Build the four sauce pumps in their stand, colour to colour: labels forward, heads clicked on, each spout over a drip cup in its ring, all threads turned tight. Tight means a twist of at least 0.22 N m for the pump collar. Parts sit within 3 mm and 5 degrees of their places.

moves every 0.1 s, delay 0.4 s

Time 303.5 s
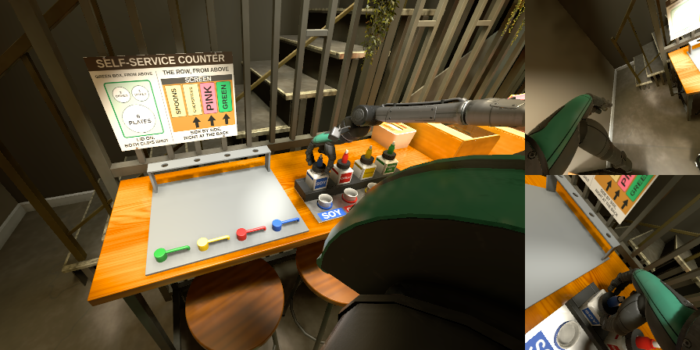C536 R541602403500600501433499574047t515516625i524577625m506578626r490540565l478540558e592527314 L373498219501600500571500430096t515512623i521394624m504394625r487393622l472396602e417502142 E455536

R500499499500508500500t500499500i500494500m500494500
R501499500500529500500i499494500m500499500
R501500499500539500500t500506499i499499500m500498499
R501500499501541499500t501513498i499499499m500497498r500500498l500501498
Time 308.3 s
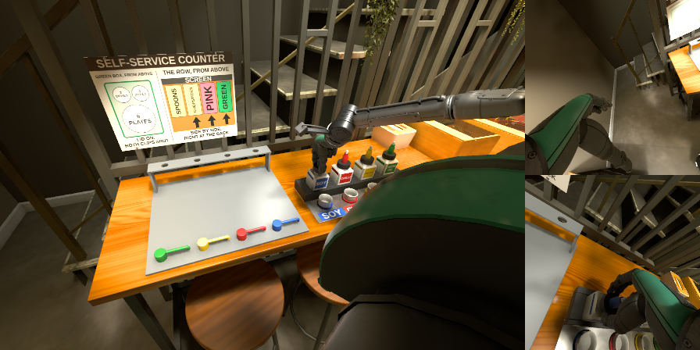C536 R541602403501600500506500600034t515521624i523570625m506572625r490540559l479540554e589522316 L373498219500600500571500430096t515512623i521394624m504394625r487393622l472396602e417502142 E455536

R500499500499472500500t501498500i500503500
R501499499499454500500t500498500i500503500m500502500
R501500498499450500500t500496500i500505500m500504500r500500502l501500502
R500500498500457500500i500504500r500501503l500500503
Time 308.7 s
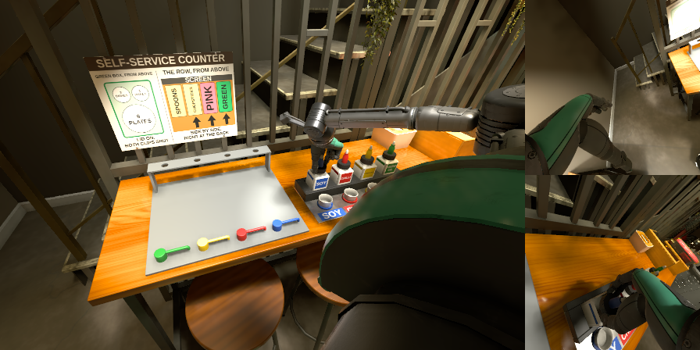C536 R541602403500600500562499579036t514520625i523570625m506573626r490540559l478540554e584532323 L373498219501600500571500430096t515512623i521394624m504394625r487393622l472396602e417502142 E455536

R500500500500464501500t500498500i500503500r500500504
R500500501499467501500r500501503
R500499501500469501500r500500502l500500502
R501499501500470501500r500500502
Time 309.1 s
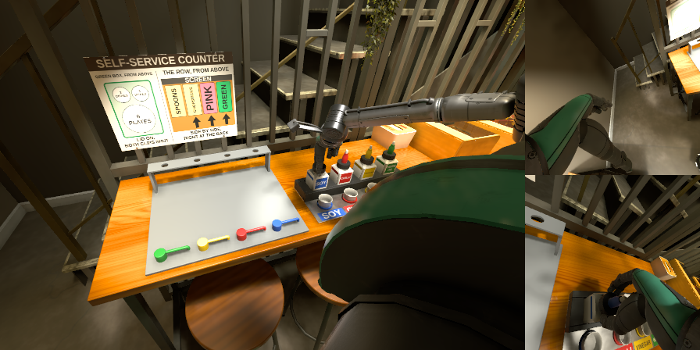C536 R541602403501600500503500600044t515517625i523575626m506576626r490540561l479540555e589520316 L373498219500600500571500430096t515512623i521394624m504394625r487393622l472396602e417502142 E455536

R501499500500471500500e508523498
R500500500500470500500
R499500500500465500500l501499501
R499500500500460500500
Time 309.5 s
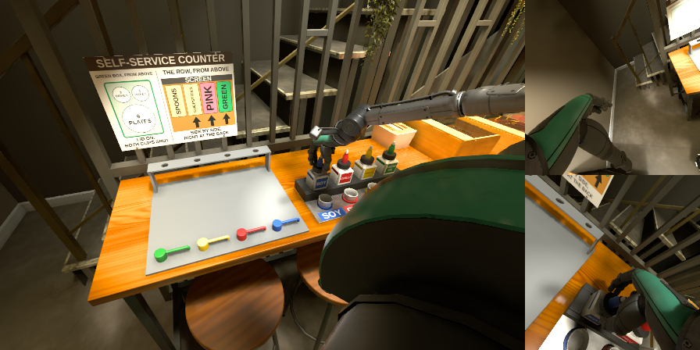C536 R541602403500600500457500590047t515515625i523577626m506578626r490540564l478540558e590520314 L373498219501600500571500430096t515512623i521394624m504394625r487393622l472396602e417502142 E455536

R499499500500459501500t500505500i500495500m500495500
R499500500500461501500m500494500
R500500499500469500500t500505500i500495500m500494500
R500500499500483500500t499500500i500495500m500494500
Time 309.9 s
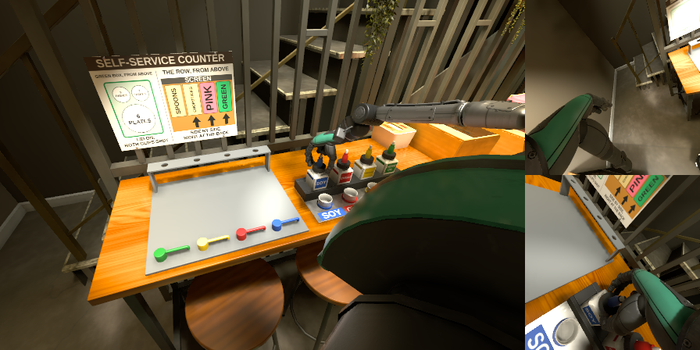C536 R541602403500600501425500566047t515515625i523577626m506578626r490540566l478539559e591528315 L373498219500600500571500430096t515512623i521394624m504394625r487393622l472396602e417502142 E455536

Ri500494500m500499500
Ri500494500m500500499
Rt500505500i500499500m500497499
Rt501511498i500498499m500494498r500500499l500500499
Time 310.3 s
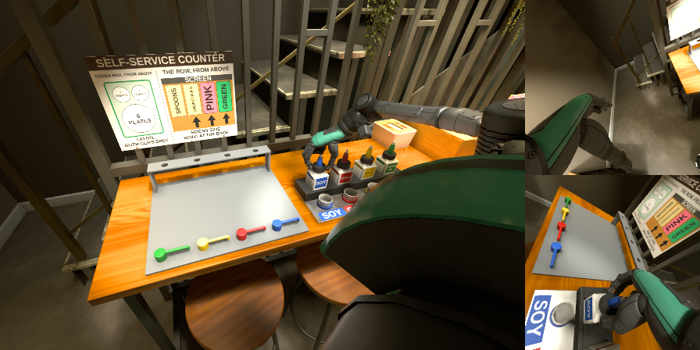C536 R541602403499600501402499517038t516519625i523572626m506572626r490540566l479539559e585536323 L373498219501600500571500430096t515512623i521394624m504394625r487393622l472396602e417502142 E455536

Rt501511498r500500497l501500497
R501500501t500511498i499496499
Ri499495499m500493498r500500497l501500497
R500500500r500500497l500500497
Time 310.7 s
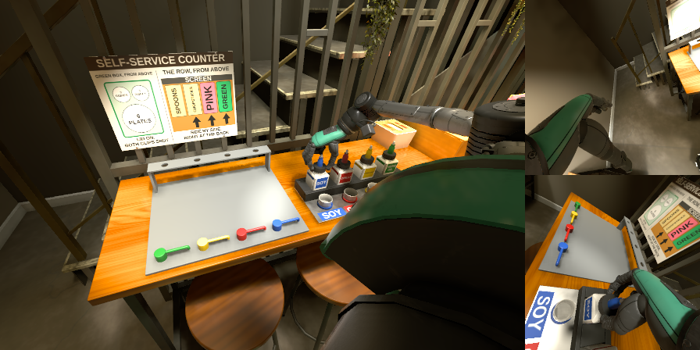C536 R541602403499600501401499513036t515518625i524569626m506570625r490540566l479539559e584537324 L373498219501600500571500430096t515512623i521394624m504394625r487393622l472396602e417502142 E455536

Rt500511498
Rr499500497l500500498
R501500500500501499500t500512498i500495499r499500497l500501498
R501500500500512499500
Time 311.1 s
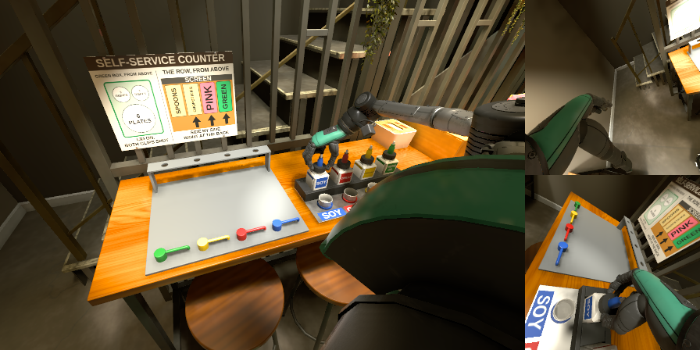C536 R541602403499600501401499513035t516520624i524569626m506570625r491540563l480539556e584537324 L373498219501600500571500430096t515512623i521394624m504394625r487393622l472396602e417502142 E455536

R500500500500526500500i499494499r500501498l500501498
R501500500500535500500t501513498m500492498
R502501500500540499500t501515497i499493498r500501499l500501499
R501501500500540499500r500501499
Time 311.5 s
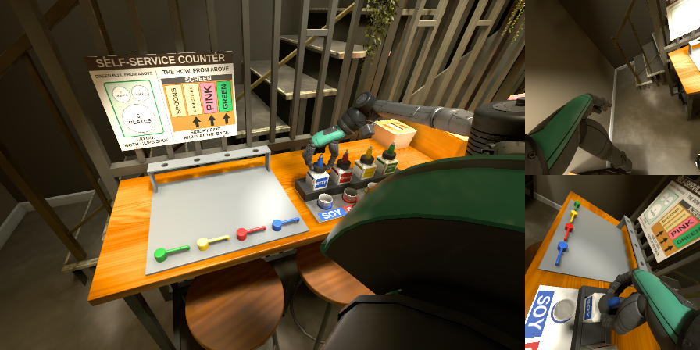C536 R541602403500600501401499516035t516520624i524569626m506570625r490540559l479540553e584537324 L373498219501600500571500430096t515512623i521394624m504394625r487393622l472396602e417502142 E455536

R501501500501536500500m500491497l500501499
R500501500501532500500t502514497r500502499
R500501500500531500500e497482498
R500500500500531500500
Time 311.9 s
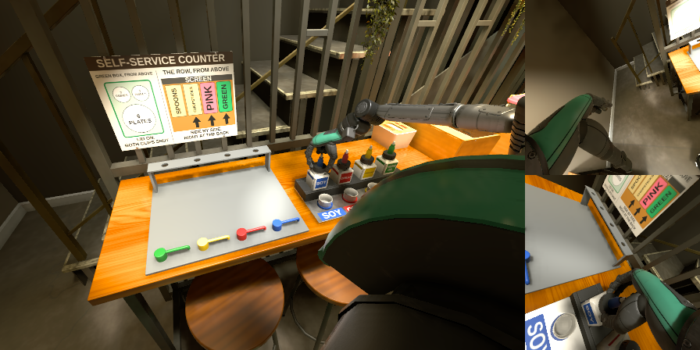C536 R541602403501600500427500569034t515520624i524569625m506570625r490541557l478541551e591528315 L373498219501600500571500430096t515512623i521394624m504394625r487393622l472396602e417502142 E455536

R500500500500532500500
R500501500500534500500
R500500500501537500500
R501500501501545500500
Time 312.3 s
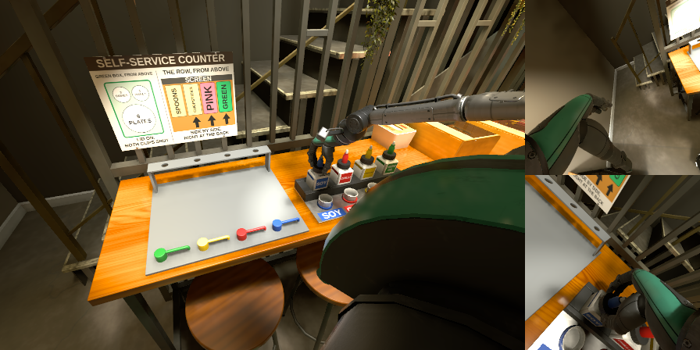C536 R541603403500600500460500592034t515520624i524569625m507570625r490543556l478541551e591522314 L373498219501600500571500430096t515512623i521394624m504394625r487393622l472396602e417502142 E455536

R500500501501550500500t501510498i499496499m499494498
R500500501501546500500t500503500i500499500m500498500
R500500500500534500500t500499500i500501500m500501500
R500500500499505500500t500499500i500501500m500502500
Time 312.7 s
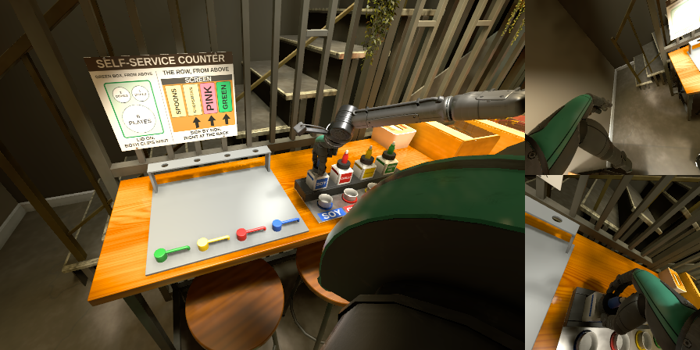C536 R541603403500600500520500598034t515520624i524568625m507570625r490543556l478541551e588523318 L373498219500600500571500430096t515512623i521394624m504394625r487393622l472396602e417502142 E455536

R500500499499477499500t501499500i500502500m500502500
R501500499499458499500t500498500i500503500m500502500
R500500498499450500500t500496500i500507500m500505500r500499502l500499501
R500499498499455501500m500505500r500499504l500499503
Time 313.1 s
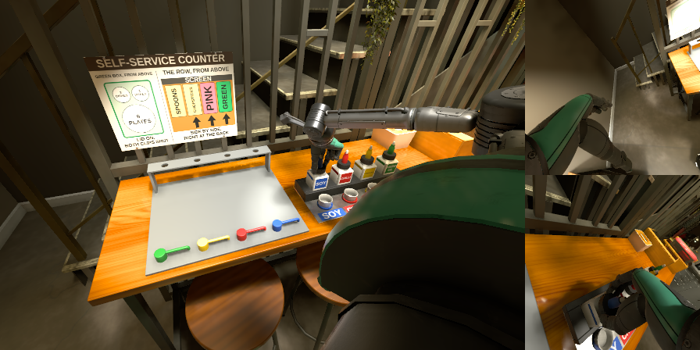C536 R541603403500600501562499579037t515518624i524570625m507571625r490543556l478541551e584532323 L373498219501600500571500430096t515512623i521394624m504394625r487393622l472396602e417502142 E455536

R500499500500463501500t500499500r500499503l501498506e502482490
R500499501500467501500t500501500r500499506
R500500501500468501500i499501500r500500504
R501499501500470501500r500500503l500500502
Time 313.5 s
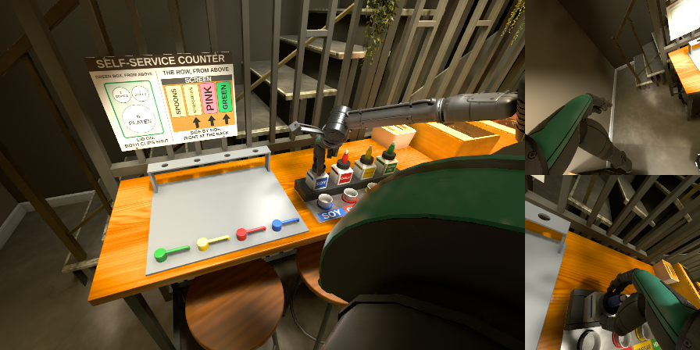C536 R541603403501600500499500600046t515515624i524576625m506576625r490542558l478541552e588521316 L373498219500600500571500430096t515512623i521394624m504394625r487393622l472396602e417502142 E455536

R501499501500471500500r500500502l500500502e509523498
R500499500500470500500e508531501
R499500500499465500500r500500502l500500502e503533505
R499501499499459500500r500499501
